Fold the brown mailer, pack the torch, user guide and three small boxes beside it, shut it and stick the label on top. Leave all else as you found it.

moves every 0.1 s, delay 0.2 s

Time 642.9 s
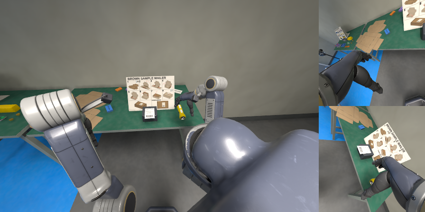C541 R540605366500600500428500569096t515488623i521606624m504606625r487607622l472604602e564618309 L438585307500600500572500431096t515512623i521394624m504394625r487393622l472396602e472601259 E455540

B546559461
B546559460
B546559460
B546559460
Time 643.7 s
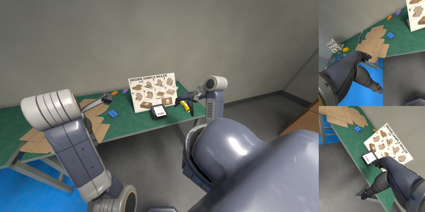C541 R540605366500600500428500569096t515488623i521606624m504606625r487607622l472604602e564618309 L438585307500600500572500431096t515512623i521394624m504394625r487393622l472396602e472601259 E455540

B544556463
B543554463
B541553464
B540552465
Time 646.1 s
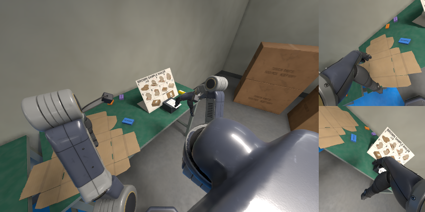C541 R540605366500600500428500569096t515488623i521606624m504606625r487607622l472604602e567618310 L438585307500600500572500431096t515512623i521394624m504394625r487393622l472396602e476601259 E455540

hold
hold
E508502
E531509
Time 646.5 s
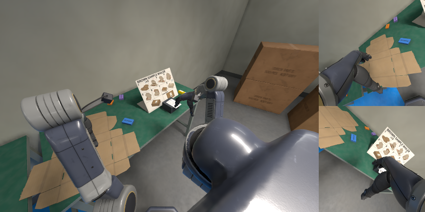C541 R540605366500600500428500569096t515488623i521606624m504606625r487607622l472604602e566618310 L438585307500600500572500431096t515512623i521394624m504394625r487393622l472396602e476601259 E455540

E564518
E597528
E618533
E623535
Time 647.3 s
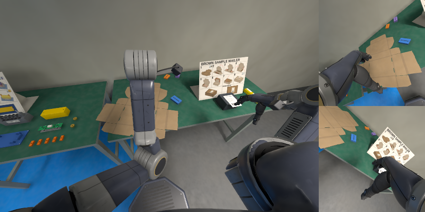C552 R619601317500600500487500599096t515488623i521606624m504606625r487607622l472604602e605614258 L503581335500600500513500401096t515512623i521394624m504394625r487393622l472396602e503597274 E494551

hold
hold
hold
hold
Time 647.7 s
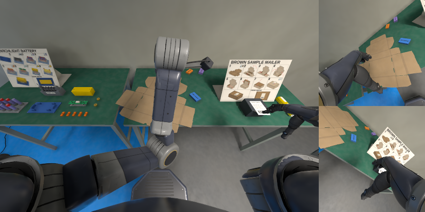C554 R628600305500600500498500600096t515488623i521606624m504606625r487607622l472604602e608613247 L515580335500600500502500400096t515512623i521394624m504394625r487393622l472396602e507596274 E500553

hold
R479508515499503497500t500506501i500494501m500493500r500493500l500495503e497503494 L481513516500503503500t500494501i500506501m500507500r500507500l500505503e500502497
R459517531497505495500t500512501i500488501m500488500r500488500l500491505e493506494 L464527534499506505500t500489501i500512501m500512500r500512500l500509505e502502495
R449521537497506494500t500512501i500487501m500488500r500488500e489508506 L456534542499507506500t500488501i500513501m500512500r500512500e496503502
R449520538497506494500t500513500i500488500m500488500r500488500l501490504 L455535542499507507500t500487500i500512500m500512500r500512500l501510504e486508513
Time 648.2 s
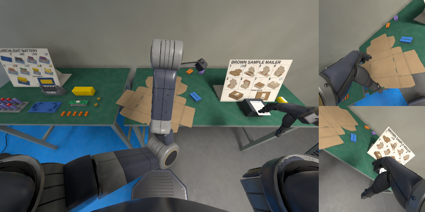C554 R620604311503600497502502600091t515494624i521599626m504600625r488600622l472600605e606614246 L507586343496600499498499400091t515506624i521401626m504400625r488400622l472400605e507597274 E500553

R451520537497506494500i500494500m500493500r500494500l501492503 L456535541499507507500i500506500m500507500r500506500l501508503e479511519
R452520537497506494500t500511500i500495500m500497500r500494500 L457533540500507506500t500489500i500505500m500503500r500507500e477510520
R452520536498506494500t500503500m500497500l500496501 L457533540500507506500t500497500m500503500r500503500l500504501
R452520536498506494500t500509500i500496500m500497500r500496500 L457533540500506507500t500491500i500504500m500503500r500504500e470508522
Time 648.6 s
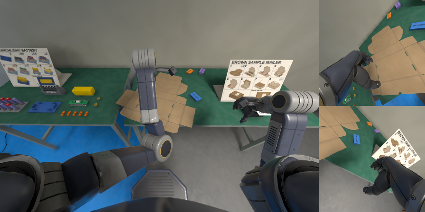C554 R599613327512599491512507599067t515507624i521588626m504589625r488589622l473590609e602617255 L488601360486599498487496401067t515493624i521412626m504411625r488411622l473410609e500600280 E500553

R451520536497506494500t501522497i500488499m500492499r500497500 L457533541500506507500t501477497i500512499m500508499
R451520537497506494500t500502500i500499500m500499500 L456534541500507506500t500497500i500501500m500501500r500502500
R452520537498506494500t500493500i500501500m500499500 L456534541500507506500t500507500i500499500m500501500
R452521536498505494500i500505500 L457533540500507506500i500495500
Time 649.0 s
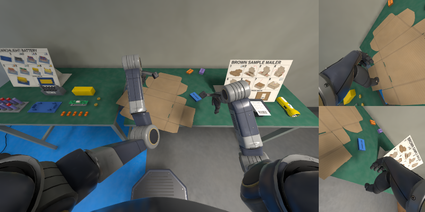C554 R578623343520597485522510597044t516523623i521579625m504584625r488585622l472587609e597615271 L469616378476597498479492403043t516477623i521421625m504416625r488414622l473413609e488602290 E500553

R453522536497505494500 L458533540500507506500
R456524534497506495500e471484541 L460535539501507506500
R469528527499504497500e475492525 L470537531501505505500
R484533518500502498500e481503507 L483539521501503503500
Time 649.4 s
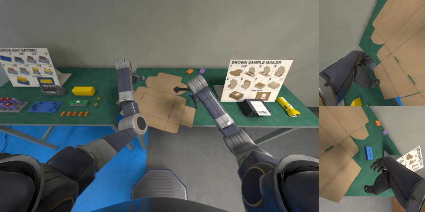C554 R558633358528594478531513594060t515510624i521584625m504585625r488585622l472587609e585609290 L451631395467594499470488405060t515490624i521416625m504415625r488415622l472413609e474598299 E500553

R496536510 L495539513
R502534505 L501537507
R503521502 L502523502501501500500
L501508500
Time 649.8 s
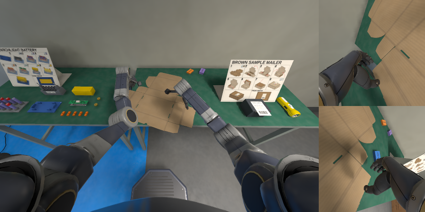C554 R554647364529593477533512593060t515510624i521584625m504585625r488585622l472587609e579611290 L446648402464593500468487406060t515490624i521416625m504415625r488415622l472413609e467596303 E500553

L500500499
R500499499
hold
hold
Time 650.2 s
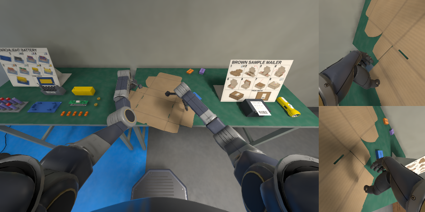C554 R555649365529593478533512594060t515510624i521584625m504585625r488585622l472587609e579611290 L446650403464593501467488406060t515490624i521416625m504415625r488415622l472413609e466596303 E500553

R500499498 L500499498
hold
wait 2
R500500500 L499500499
R499502501 L499502500
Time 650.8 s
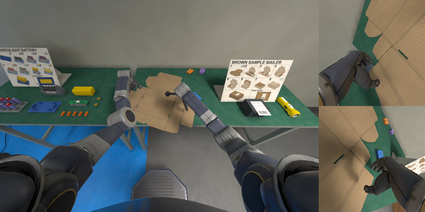C554 R555649364529593478533512594060t515510624i521584625m504585625r488585622l472587609e579611290 L446650403464593501467488406060t515490624i521416625m504415625r488415622l472413609e466597302 E500553

R499503502 L499503501
R499504502 L499503502
R499504501 L499503501
R499504499 L500504499
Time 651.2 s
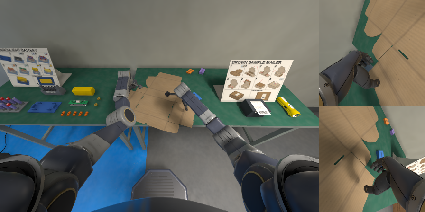C554 R554651365529593478533512594060t515510624i521584625m504585625r488585622l472587609e579611290 L446651404464593500467488406060t515490624i521416625m504415625r488415622l472413609e465595303 E500553

R500505499 L500504498
R501505499 L500504499
R500505499 L500504499
R500505499 L500504498
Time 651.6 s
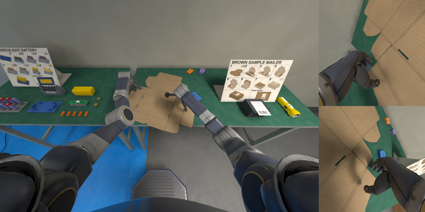C554 R554653366529593478533512594060t515510624i521584625m504585625r488585622l472587609e578612290 L446654404464593500467488406060t515490624i521416625m504415625r488415622l472413609e464595304 E500553

R500505499 L499504498
R500504498 L499505498
R500505498 L499505498
R500499499 L500499498
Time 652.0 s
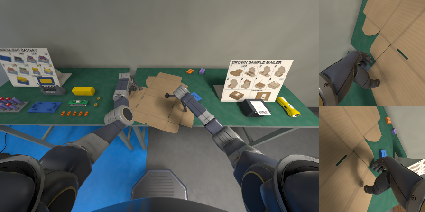C554 R554655366529593478533512594060t515510624i521584625m504585625r488585622l472587609e578612289 L446655404464593501467488406060t515490624i521416625m504415625r488415622l472413609e463595304 E500553

R500499499
hold
hold
hold
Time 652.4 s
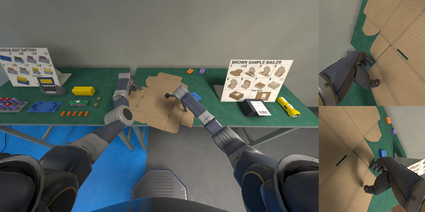C554 R554655366529593478533512594060t515510624i521584625m504585625r488585622l472587609e578612289 L446655404464593501467488406060t515490624i521417625m504415625r488415622l472413609e463595304 E500553

hold
R501500497 L499500491
R503501496 L499500482500499500500i500499500
R506501495500497500500 L501501473500497500500
R508501494499494500500i500499501 L501501467499494501500
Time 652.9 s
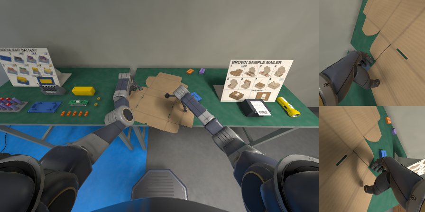C554 R554655365529593478533512594060t515510624i521585625m504585625r488585622l472587609e579613288 L446655402464593501467488406060t515490624i521415625m504415625r488415622l472413609e466600300 E500553

R509501494499491500500 L502501462499491501500i501502501
R509501494500490500500 L502501459499490500500i501504501
R509502493499490500500 L501501458499490500500
R509502494499490500500 L501501458498489500500i501505500
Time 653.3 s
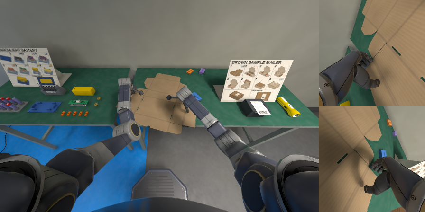C554 R557655364531593482523512597061t515509624i521585626m504585625r488585622l472587609e582615284 L447655388464593498477489403062t515491624i521412625m504415625r488415622l472413609e473612287 E500553

R509502494499490500500 L502501458498489500500i501505500e508517470
R509502493499491500500 L501501459499490500500e506516470
R509502492499491500500i500497499 L501501461499491500500i500505500
R508502492499493500500 L501501465498492501500i500504500
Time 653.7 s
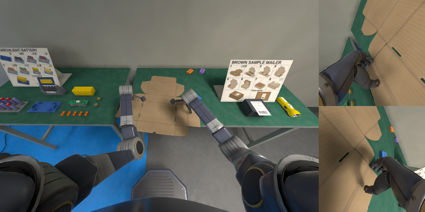C554 R561655363533593487508511599061t515509624i521586626m504585625r488585622l472587609e586617278 L448655371465593492492489401061t515491624i521415626m504415625r488415622l472413609e476621273 E500553

R504501490499496500500i500496499 L500501474498495501500
R501501488 L499501483
R500501491i500496500 L499501491
hold
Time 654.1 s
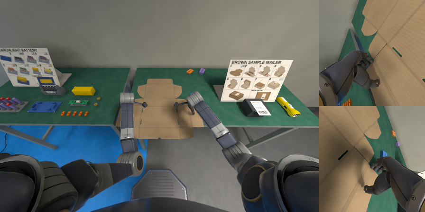C554 R563655360534594490499511599061t515509624i521585625m504585625r488585622l472587609e587619273 L448655358465593489501489401060t515491624i521417626m504415625r488415622l472413609e475625264 E500553

Ri500496501
Li500502499
R499499498499499500500 L499499500
R491487499498495501500 L497485506500501498500
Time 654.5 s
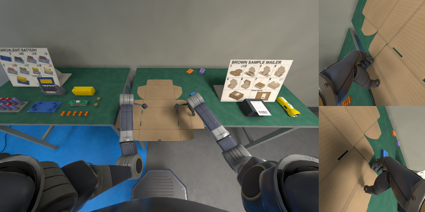C554 R563655358534594490499511599060t515509624i521585625m504585625r488585622l472587609e587619273 L448655357465593489501488401060t515491624i521417625m504415625r488415622l472413609e475625264 E500553

R480476498498490503500e505491512 L496471512503503496500i500501500
R468481490499483506500i500501500e504496502 L497475512507509492500i500498500
R461493479499477508500i500502500 L499486508510516488500i500498501
R457499473498475509500i500503500 L499492507512519487500
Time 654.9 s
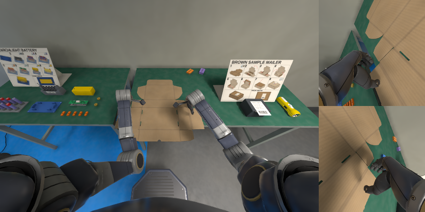C554 R553649355530595494478513597059t515509624i521582626m504585625r488585622l472587609e588618274 L448646361473596498490495401060t515491624i521417625m504415625r488415622l472413609e475623268 E500553

R457500474498475509500 L499494508513519486500i500499500
R458501475498475509500 L500495510513518485500
R459501475498474510500e499503493 L500496511513518485500
R459501475498474510500 L500496510513518485500
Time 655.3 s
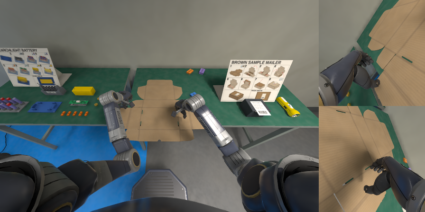C554 R536649345520598500446511584060t515509624i521584626m504585625r488585622l472587609e587622268 L449644366493598518467515407060t515491624i521416625m504415625r488415622l472413609e470625268 E500553

R459501475498475510500 L500496510513519485500
R460503476497475509500 L500496510513519486500
R464506479498477509500 L500496510513518486500
R478514486499486506500 L500497510513518485500
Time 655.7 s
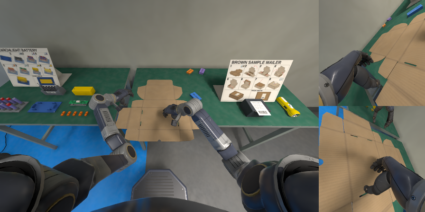C554 R518650335505600501417504556060t515509624i521584626m504585625r488585622l472587609e586622267 L449642372521591535448541425060t515491624i521416625m504415625r488415622l472413609e465623275 E500553

R491520493 L500498511513518486500
R498514498 L500501510512517487500
R500505499501500500500 L501506508510515489500
R501502498506500500500 L502517505506509493500
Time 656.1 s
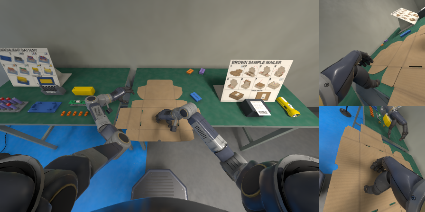C554 R512656331500600500411500545060t515509624i521584626m504585625r488585622l472587609e584624264 L451641377549576542443565450060t515491624i521416625m504415625r488415622l472413609e456616286 E500553

R501503497511501500500e495508477 L503524503
R501504495513501499500 L503517500
R501504496513500500500 L503506499
R501504498508500500500 L509501499
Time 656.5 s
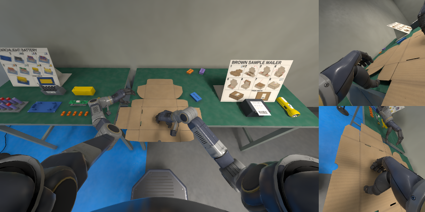C554 R512656330500599514411494545061t515509624i521584626m504585625r488585622l472587609e582627256 L452649379557570542443571458060t515491624i521416625m504415625r488415622l472413609e448612291 E500553

L516499501
Rt501501501 L520497502499501501500
R502503500499500500500 L521494501499502502500
R502503501494500499500i500500499 L521488501498503505500e516499501
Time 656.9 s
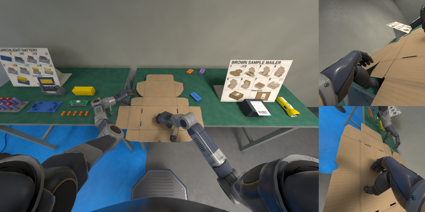C554 R511656330500598520411491544061t515509624i521584626m504585625r488585622l472587609e579629250 L458648380557572541442570458061t515491624i521416625m504415625r488415622l472413609e452613290 E500553

R501503503488500497500 L522483501495504508500
R501502504484500497500 L527481502492504512500
R501501503485501497500 L533482503490503516500
R501501501491501498500 L540486502490505517500t500498500
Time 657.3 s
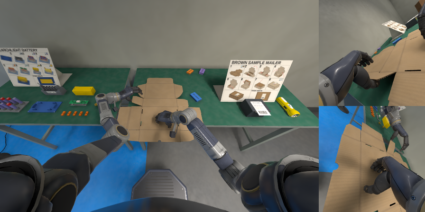C554 R512656331503600506410500545060t515509625i521585625m504585625r488585622l472587609e584625263 L467643380550580532432559457061t515492624i521416625m504415625r488415622l472413609e459613290 E500553

Ri500499501m500500501 L545493500492507516500
L543504498494510511500
L537513497497511507500
L529519497499511503500t501497501
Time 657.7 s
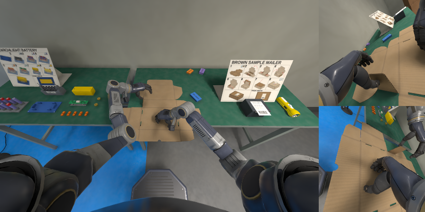C554 R511656331504600498411504545060t515510625i521585625m504585625r488585622l472587609e584623268 L484641380533593517417537458061t514492624i521416625m504415625r488415622l472413609e466610292 E500553

L522520497500509500500
Rm500499501 L511512498500505500500t502497501
hold
L500499499t501499500
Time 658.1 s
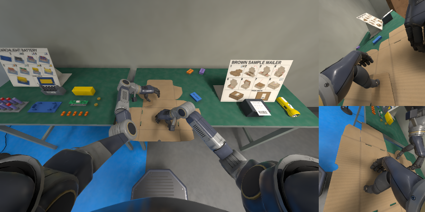C554 R511656331503600498411504545060t515510625i521584625m504584625r488585622l472587609e584623267 L494649379532594511411534469059t515490625i521416625m504415625r488415622l472413609e466607294 E500553

Ri501500500
Lt500501499
L499500497
L498498482500499500500
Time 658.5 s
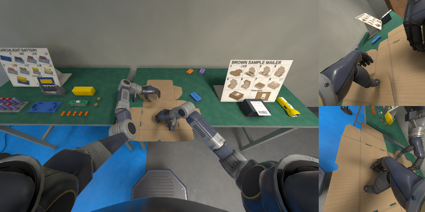C554 R511656331503600498411504545059t515510625i522584625m504584625r488585622l472587609e584623267 L494649379532594511411533469058t516489625i521416625m504415625r488415622l472413609e466607294 E500553

R503500500 L497495466499498502500t500502500
R512487502502501504500 L495493459499497504500
R523473507506503510500i499500500 L493493458498496505500e508523465
R536472514508503513500m500500499 L489494459496494507500
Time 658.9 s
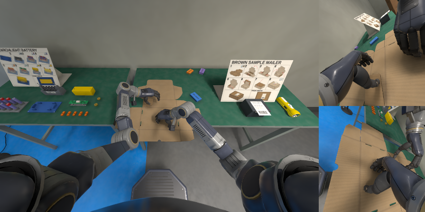C554 R513654331501600499411501545059t515510625i522584625m504584626r488585622l472587609e585623265 L492647368528595511411531466060t515490624i521416625m504415625r488415622l472413609e469617283 E500553

R547481520508503514500 L486495461495492509500
R552487523508503515500 L490498461495491510500
R552488524508503515500 L496501460495491510500
R549489525509502514500 L506504461495492509500
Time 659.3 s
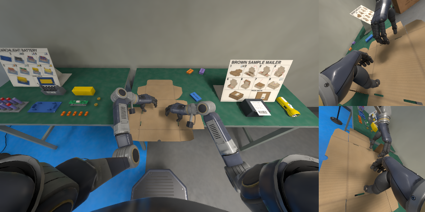C554 R531644340479597512416476548059t515510625i521584625m504584625r488585622l472587609e587625255 L487645351515598508413517455060t515491624i521416625m504415625r488415622l472413609e470625268 E500553

R546490528509502514500 L514507463495493508500
R539493533509503514500 L517511465496494506500
R532497537510503514500 L515514469496495505500
R527500539510503514500 L509518481497497503500
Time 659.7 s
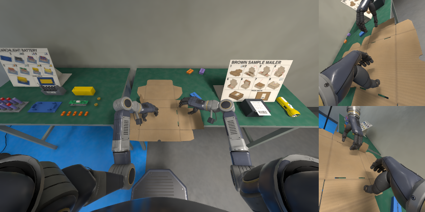C554 R550640354459588525425452546059t515510625i521584625m504584625r488585622l472587609e591623258 L492649335503600502417504444060t515491624i521416625m504415625r488415622l472413609e465630252 E500553

R523502539509504513500e507487528 L503520493499499501500
R513510533507503510500 L500514498
R502518527505501506500 L499505499501500500500
R494522522503500503500 L499502497506500500500
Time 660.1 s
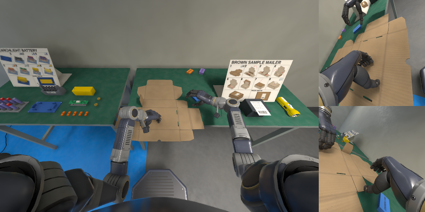C554 R559641372445575537439433542059t515510625i521584625m504584625r488585622l472587609e593618269 L495656330500600500419500442060t515491624i521416625m504415625r488415622l472413609e462631246 E500553

R492522518502501502500 L499502496511500500500
R494513509 L498503496514500500500
R496504502 L498504496513500499500
R491499500 L499503497508500499500t499500500
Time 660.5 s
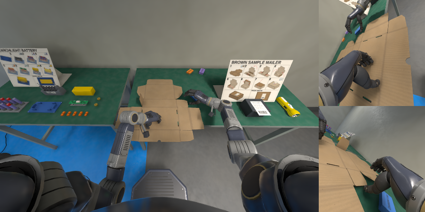C554 R556649380442571540442429540059t515510625i521584625m504584625r488585622l472587609e590615279 L495656329499599516419509442060t516491624i521416625m504415625r488415622l472413609e456632239 E500553

R483499500
R480497501500499499500
R480495501499498498500
R479489501497497496500 L499502501494500501500
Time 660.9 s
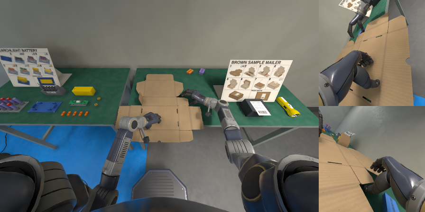C554 R550649380442572539441430540060t515509625i521584625m504584625r488585622l472587609e588616279 L495657329499598520419511443060t515491624i521416625m504415625r488415622l472413609e452632236 E500553

R477483501495496492500t500500499 L499501502487500502500
R473480503492496488500e511488510 L499500503484500503500
R467481503490497484500 L499500503485500503500i500500501
R460486502490496483500 L499501501491500502500
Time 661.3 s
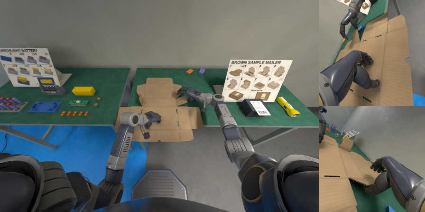C554 R541643381449580530431441542060t515509624i521584625m504584625r488585622l472587609e590613281 L495656330497600505419501442060t515491624i521416625m504415625r488415622l472413609e460632244 E500553

R454494500492493485500t501502500 L498502499496500501500
R456504499494490489500
R462513498497489493500t501503500
R471519498499489497500
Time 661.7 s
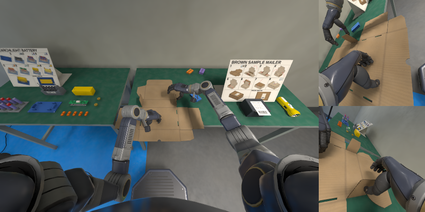C554 R524642380466593515416463539062t514507624i521584625m504584625r488585622l472587609e588605292 L495655330496600497419496442060t515491624i521416626m504416625r488415622l472413609e463631248 E500553

R478519497500491499500t501504501
R488511498500495500500
R496504498
hold
